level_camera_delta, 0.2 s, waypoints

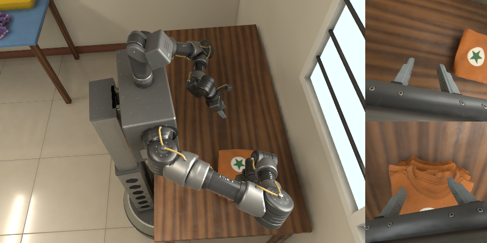R 232 1330 472, -3 100 0, -97 -3 -25, 89. L 149 1240 832, 44 89 -8, -4 -7 -100, 50. Base. Camera 1427, -4 85 53, 100 4 0

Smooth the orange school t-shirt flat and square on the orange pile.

R505493499500480500467 L500500500
